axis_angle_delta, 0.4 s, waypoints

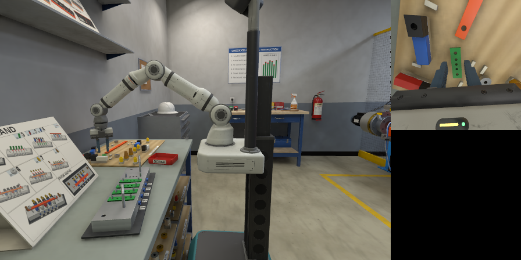R 704 47 45, -1 0 -100, -87 -49 0, 32. Base. Camera 89 1102 347, 9 -98 -18, -100 -9 -2

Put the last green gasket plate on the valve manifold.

position: 0.1 -0.2 -2.6; rotation: -0.09 -0.57 -0.82 0.3
base: 0.0 0.0 0.0
